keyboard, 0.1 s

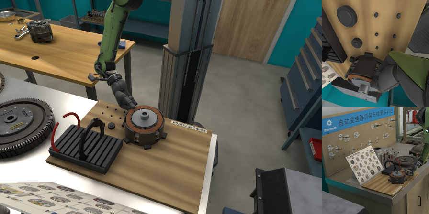R -70 529 584, 64 -13 -76, 18 98 -2, 0, tips 16 39 124, 16 53 126, 6 45 63, -10 43 55. Base. Camera 617, 5 66 75, 100 -7 0

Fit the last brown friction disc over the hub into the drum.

> f1
